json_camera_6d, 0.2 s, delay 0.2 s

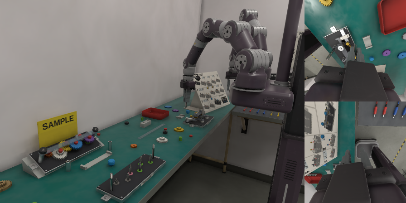R 564 -90 1573, -3 97 24, 94 11 -32, 31. L 212 -9 1367, -4 97 24, -43 -24 87, 9. Base. Camera 450, 4 -97 -24
{"right": {"position": [0.564, -0.090, 1.573], "rotation": [0.339, -0.218, 0.915, 0.940, 0.111, -0.322], "gripper": 0.031}, "left": {"position": [0.212, -0.009, 1.367], "rotation": [-0.900, 0.068, -0.431, -0.434, -0.239, 0.868], "gripper": 0.009}, "base": [0.000, 0.000, 0.000]}

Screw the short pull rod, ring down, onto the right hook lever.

{"right": {"position": [0.565, -0.090, 1.573], "rotation": [0.339, -0.218, 0.915, 0.940, 0.111, -0.321], "gripper": 0.031}, "left": {"position": [0.321, -0.010, 1.383], "rotation": [-0.465, 0.195, -0.864, -0.885, -0.140, 0.445], "gripper": 0.005}, "base": [0.000, 0.000, 0.000]}
